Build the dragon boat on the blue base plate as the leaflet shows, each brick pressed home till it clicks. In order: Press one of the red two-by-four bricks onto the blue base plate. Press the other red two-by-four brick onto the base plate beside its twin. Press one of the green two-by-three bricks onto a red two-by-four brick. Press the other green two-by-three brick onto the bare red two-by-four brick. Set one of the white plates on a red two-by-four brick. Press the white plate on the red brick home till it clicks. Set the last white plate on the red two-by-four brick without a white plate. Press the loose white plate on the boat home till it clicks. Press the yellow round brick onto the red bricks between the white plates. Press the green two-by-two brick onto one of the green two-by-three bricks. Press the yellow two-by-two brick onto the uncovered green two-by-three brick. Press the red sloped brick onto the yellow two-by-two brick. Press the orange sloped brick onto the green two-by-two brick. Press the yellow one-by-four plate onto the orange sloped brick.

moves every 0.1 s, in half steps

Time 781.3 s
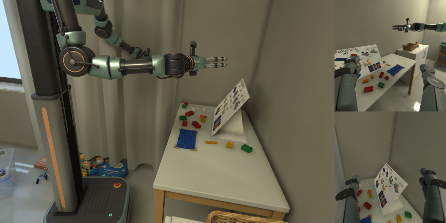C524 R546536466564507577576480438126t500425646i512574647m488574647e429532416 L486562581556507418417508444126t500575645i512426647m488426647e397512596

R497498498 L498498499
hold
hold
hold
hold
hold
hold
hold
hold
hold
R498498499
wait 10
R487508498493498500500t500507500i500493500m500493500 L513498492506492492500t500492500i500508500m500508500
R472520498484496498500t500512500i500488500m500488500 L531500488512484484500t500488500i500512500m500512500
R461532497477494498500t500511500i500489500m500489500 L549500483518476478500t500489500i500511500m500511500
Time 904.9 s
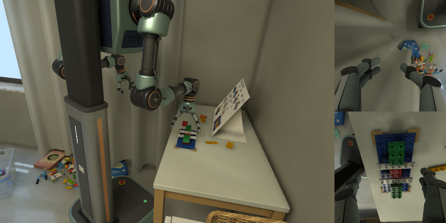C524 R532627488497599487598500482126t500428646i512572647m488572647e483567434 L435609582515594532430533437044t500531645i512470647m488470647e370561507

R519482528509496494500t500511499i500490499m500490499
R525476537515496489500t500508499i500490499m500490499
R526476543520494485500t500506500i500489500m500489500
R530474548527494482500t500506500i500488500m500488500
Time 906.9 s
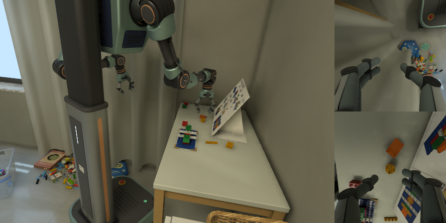C524 R567625542501600500600499506051t500465645i512533646m488534646e515557481 L435609582515594532430533437044t500531645i512470647m488470647e370561507

R500530500
R500514497
hold
hold
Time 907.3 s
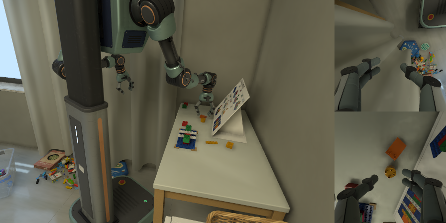C524 R567629542500600500600500507052t500465645i512534646m488534646e517556482 L435609582515594532430533437044t500531645i512470647m488470647e370561507

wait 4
R500496497
hold
hold
hold
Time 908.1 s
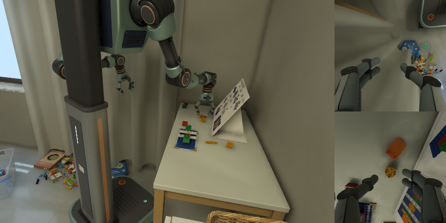C524 R567629542500600500600500507052t500465645i512534646m488534646e517557482 L435609582515594532430533437044t500531645i512470647m488470647e370561507

R500502497500490500500
R498506496500478500500
R499510494500466500500
R499512494500456500500
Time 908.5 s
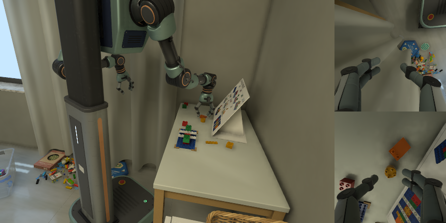C524 R567630542500600500597500525052t500465645i512534646m488534646e517557481 L435609582515594532430533437044t500531645i512470647m488470647e370561507

R501512496500454500500
R500514497500462500500
R500524497500476500500
R498530499
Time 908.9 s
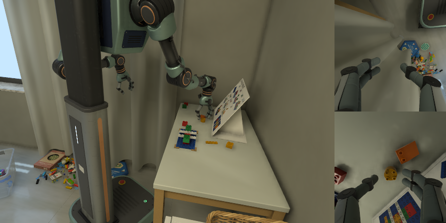C524 R567634541500600500588500547052t500465645i512534646m488534646e517556482 L435609582515594532430533437044t500531645i512470647m488470647e370561507

R497522498
hold
hold
hold
Rt500505500i500495500m500495500
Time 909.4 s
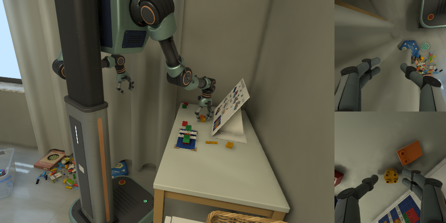C524 R566637541500600500588500547052t500465645i512534646m488534646e518556482 L435609582515594532430533437044t500531645i512470647m488470647e370561507

hold
hold
Rt500504500i500495500m500496500
Rt500505500i500495500m500495500
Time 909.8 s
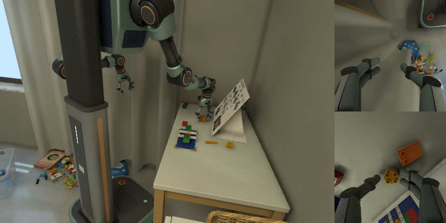C524 R566637541500600500588500547040t500471645i512528646m488528646e518556482 L435609582515594532430533437044t500531645i512470647m488470647e370561507

hold
Rt500504500i500496500m500496500
Rt500504500i500496500m500496500
Rt500504500i500496500m500496500
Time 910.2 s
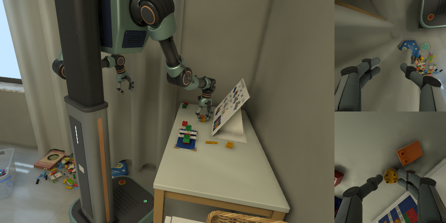C524 R566637541500600500588500547030t500476645i512523646m488523646e518556482 L435609582515594532430533437044t500531645i512470647m488470647e370561507

Rt500504500i500496500m500496500
R501498498t500504500i500496500m500496500
Rt500499500i500501500m500496500
Ri500501500m500496500
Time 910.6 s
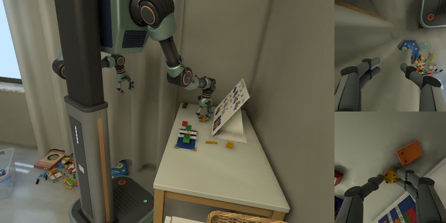C524 R567637541500600500588500547027t500477646i512522647m488520647e518555483 L435609582515594532430533437044t500531645i512470647m488470647e370561507

Rt500506498i500496499m500497499
Rt500516495i500488497m500492497
Rt500517494i500488496m500491496
R498498499t500517494i500487496m500489496
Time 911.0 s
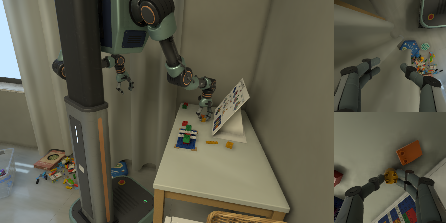C524 R567637541500600500588500547023t500480645i512521646m488519646e518555483 L435609582515594532430533437044t500531645i512470647m488470647e370561507

Rt500517493i500486495m500488495
Rm500488496
Rt500517493i500485495m500487496
hold
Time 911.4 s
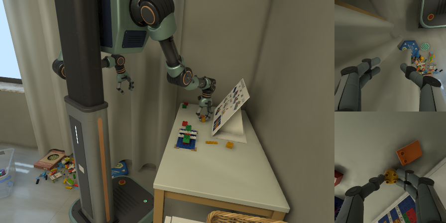C524 R567637541500600500588500547022t500480645i512520646m488518646e518555483 L435609582515594532430533437044t500531645i512470647m488470647e370561507

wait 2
Rt500518493i500484495m500487495
Ri500484494m500486495
Rt500519492
Ri500483494
Rt500520492m500485495
Rm500485494
R500488497t500521491i500482493m500484494
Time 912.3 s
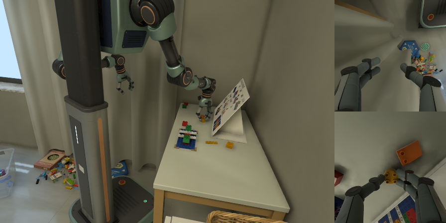C524 R567637541500600500588500547022t500480645i512520646m488518646e518555483 L435609582515594532430533437044t500531645i512470647m488470647e370561507

R500470497
R496454492503506495500
R488448479510512493500
R480444469515514489500t500523489i500480492m500483493
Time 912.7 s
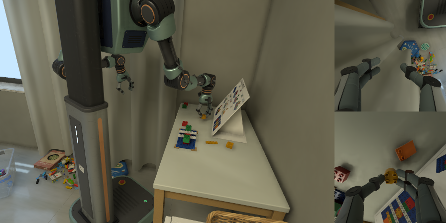C524 R566629540503600503590496543022t500480645i512520646m488518646e513560477 L435610582515594532430533437044t500531645i512470647m488470647e370561507

R475448455520516485500
R469456444524518483500
R464466433526520481500t500523490
R457472423526524484500
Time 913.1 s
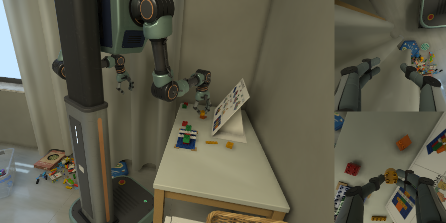C524 R560620529516597518593479530022t500480644i512520646m488518646e499568458 L435609582515594532430533437044t500531645i512470647m488470647e370561507

R449476412523526489500
R447482409515528496500
R450488411505528503500
R450494411495526514500
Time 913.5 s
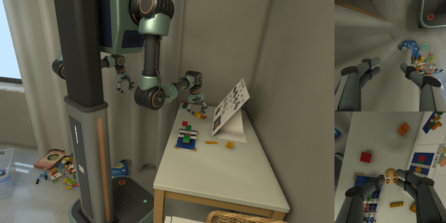C524 R550616511524594525596473508022t500480645i512520646m488518646e486568435 L435609582515594532430533437044t500531645i512470647m488470647e370561507

R450498411488526521500
R454506413479526527500
R457516415476526530500
R460530422479526527500
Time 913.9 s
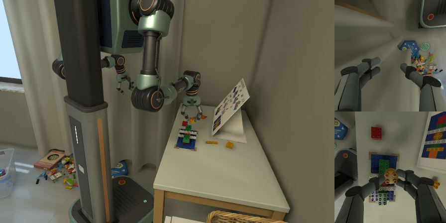C524 R540617492511599510599490492022t500480645i512520646m488518646e487565423 L435609582515594532430533437044t500531645i512470647m488470647e370561507

R468542438483522520500
R478548462491514513500
R492540487497506505500
R497522498499502502500
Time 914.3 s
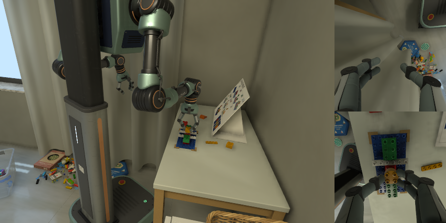C524 R535626483501600501598499481022t500480645i512520646m488518646e487563419 L435609582515594532430533437044t500531645i512470647m488470647e370561507

hold
hold
hold
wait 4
R500506500
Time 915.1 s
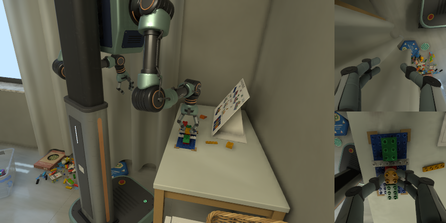C524 R535627484501600501598499481022t500480645i512520646m488518646e487563419 L435609582515594532430533437044t500531645i512470647m488470647e370561507

R500512500
R500512500
R500508500501500498500
R500504497
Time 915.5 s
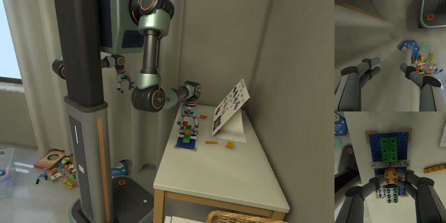C524 R535629484502600501598499481022t500480645i512520646m488518646e487563420 L435609582515594532430533437044t500531645i512470647m488470647e370561507

R498502496
R500500500
R499500504
R500500503
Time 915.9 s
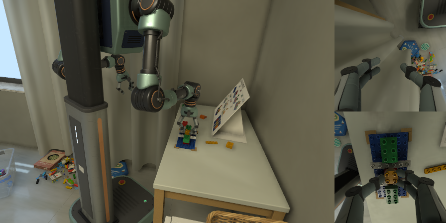C524 R535630484502600501598499481022t500480645i512520646m488518646e486564420 L435609582515594532430533437044t500531645i512470647m488470647e370561507

R500502497
R502502497
hold
R498500499
